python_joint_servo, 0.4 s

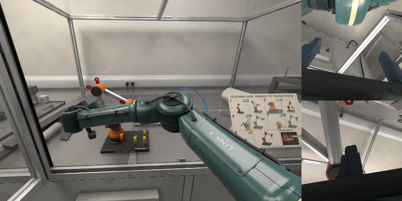R joints 104 1 -109 66 30 -74 69, 712 -19 243, 95 -25 -20, 13 87 -48, 0. L joints 17 141 49 112 -15 114 -133, 152 209 419, 2 11 -99, 11 99 11, 110. Torso joints 342. Base. Head -24 19. Camera 114 -38 463, 86 -39 -32, -41 -91 0
right.servo_j([1.810, 0.015, -1.904, 1.145, 0.516, -1.287, 1.197])
right.gripper.move(0.000)
left.servo_j([0.304, 2.464, 0.850, 1.955, -0.265, 1.981, -2.323])
left.gripper.move(0.110)
torso.move(0.342)
base.move(0.000, 0.000, 0.000)
head.move(-0.427, 0.329)

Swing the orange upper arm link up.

right.servo_j([1.785, -0.046, -1.956, 0.890, 0.488, -1.118, 1.143])
left.servo_j([0.303, 2.465, 0.850, 1.953, -0.264, 1.982, -2.323])
head.move(-0.425, 0.330)
